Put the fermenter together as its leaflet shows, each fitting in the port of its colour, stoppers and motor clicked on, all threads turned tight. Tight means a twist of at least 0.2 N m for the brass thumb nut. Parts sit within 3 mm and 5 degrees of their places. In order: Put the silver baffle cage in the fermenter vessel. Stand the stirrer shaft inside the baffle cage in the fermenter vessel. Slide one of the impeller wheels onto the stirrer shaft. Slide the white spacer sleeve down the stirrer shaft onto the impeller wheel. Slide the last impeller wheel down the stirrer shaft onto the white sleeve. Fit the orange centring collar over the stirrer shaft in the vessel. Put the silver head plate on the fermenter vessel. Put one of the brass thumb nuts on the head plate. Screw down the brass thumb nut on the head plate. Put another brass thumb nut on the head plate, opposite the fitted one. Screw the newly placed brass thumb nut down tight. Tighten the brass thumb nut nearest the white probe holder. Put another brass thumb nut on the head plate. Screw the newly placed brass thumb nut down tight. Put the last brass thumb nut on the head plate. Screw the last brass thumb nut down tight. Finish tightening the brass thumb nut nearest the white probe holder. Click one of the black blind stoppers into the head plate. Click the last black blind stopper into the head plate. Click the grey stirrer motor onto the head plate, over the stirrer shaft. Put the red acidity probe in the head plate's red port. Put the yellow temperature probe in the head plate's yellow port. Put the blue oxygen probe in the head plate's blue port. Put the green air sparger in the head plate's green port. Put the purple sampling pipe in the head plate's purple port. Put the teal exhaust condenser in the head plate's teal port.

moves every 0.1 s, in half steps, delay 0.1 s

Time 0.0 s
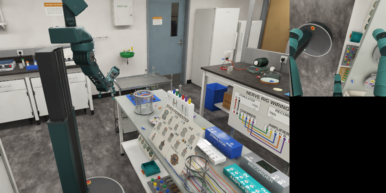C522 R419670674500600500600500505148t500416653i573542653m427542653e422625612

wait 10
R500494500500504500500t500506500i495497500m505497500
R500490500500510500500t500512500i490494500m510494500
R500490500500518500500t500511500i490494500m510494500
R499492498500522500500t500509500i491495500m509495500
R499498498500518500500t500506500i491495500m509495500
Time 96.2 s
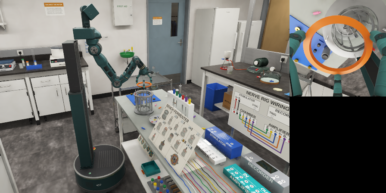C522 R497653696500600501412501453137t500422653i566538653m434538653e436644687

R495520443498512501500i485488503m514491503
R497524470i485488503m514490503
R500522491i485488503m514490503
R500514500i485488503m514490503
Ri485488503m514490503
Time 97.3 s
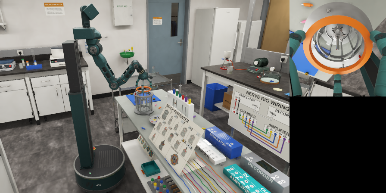C522 R496661689500600501409500458137t500422653i566538653m434538653e431647684

R500528500i485487503m514490503
R500528500i485487503m514490503
R500526500i485487503m514490503
R500520500i485487503m514490503
R500512500i485487503m514490503
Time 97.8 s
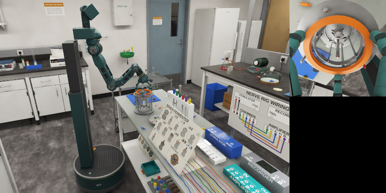C522 R496668689501600501409501458137t500422653i566538653m434538653e426649685

Ri485487503m514490503
Ri485487503m513490503
Ri485487503m513490503
Rt501511502i485487503m513490503
Rt500508502i489490503m510492503
Rt500503501i496497501m503497501
Rt500499500i501500500m499500500
Rt500499500i501501500m499501500
Rt500498500i502501500m498501500
Rt500498500i502501500m498501500
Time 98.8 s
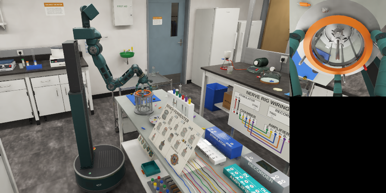C522 R496669689501600501409501458142t500420653i568540653m432539653e425649685

Rt500496500i504502500m496502500
Ri504502500m496502500
Rm497502500
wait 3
R500496500
R500482500
R500468500
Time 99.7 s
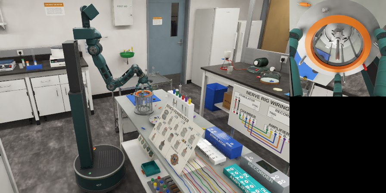C522 R496668689501600501409501458148t500416653i573542652m427542653e426649685

R500462500
R502468499
R500482500
hold
hold
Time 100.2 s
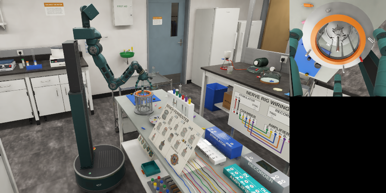C522 R496661689501600501409502458148t500416653i573542652m427542653e430647684

R500500500
R500496500t500503500i498499500m502499500
R502484499t500508500i493496500m507496500
R506472493t500511500i490494500m510494500
R517472474499502498500t500510500i490494500m509495500
R529480453498502496500t500508499i490494499m509495499
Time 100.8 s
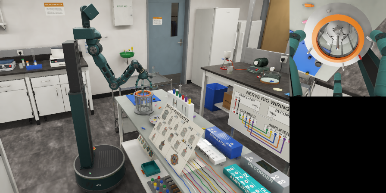C522 R497657687501600501409502458132t500425653i565537653m436537653e434645683

R543492431499502494500t500506499i490494499m509495499
R552502418499502494500t500505500i490494500m509495500
R556512412498502492500t500506500i489494500m510494500
R556522412498502492500t500507500i489493500m511494500
R553532415498500492500t500508500i489494500m510494500
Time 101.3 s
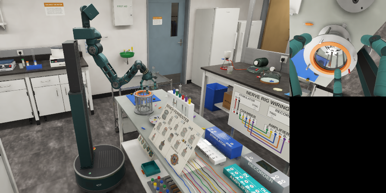C522 R509657668507600500409506460103t500436653i549528652m449529653e440641674

R554538417496500491500t500509500i489494500m510494500
R550546419496498491500t500509500i489494500m510494500
R549552421498498490500t500509500i490494500m510494500
R548560424498498492500t500508500i490494500m511494500
R544564429498496492500t500511500i496498500m509495500
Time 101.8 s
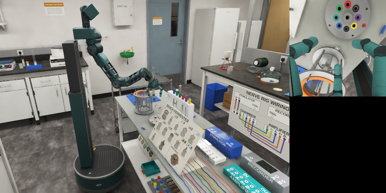C522 R523669646513599498410511459071t500449652i534519652m464521653e444636664

R536562441497496493500t500512500i496498500m505497500
R528558456497498495500t500512500m503498500
R516550477498498496500t500501500
R506538493t500508498i487492496m513492496
R502522499t500503500i499500500m501500500
